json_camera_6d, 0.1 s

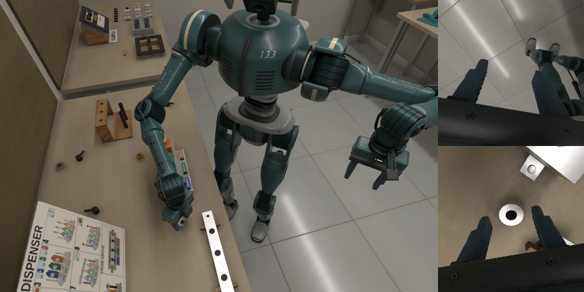R -128 252 896, 2 66 75, 49 -66 57, 54. L 377 87 690, 1 66 75, -87 -36 34, 60. Base. Camera 1687, -2 -67 -74
{"right": {"position": [-0.128, 0.252, 0.896], "rotation": [-0.873, -0.355, 0.333, 0.487, -0.660, 0.572], "gripper": 0.054}, "left": {"position": [0.377, 0.087, 0.690], "rotation": [-0.493, 0.655, -0.572, -0.870, -0.360, 0.337], "gripper": 0.060}, "base": [0.000, 0.000, 0.000]}

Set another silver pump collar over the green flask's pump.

{"right": {"position": [-0.128, 0.263, 0.907], "rotation": [-0.873, -0.355, 0.334, 0.488, -0.658, 0.573], "gripper": 0.054}, "left": {"position": [0.377, 0.087, 0.690], "rotation": [-0.493, 0.655, -0.572, -0.870, -0.360, 0.337], "gripper": 0.060}, "base": [0.000, 0.000, 0.000]}
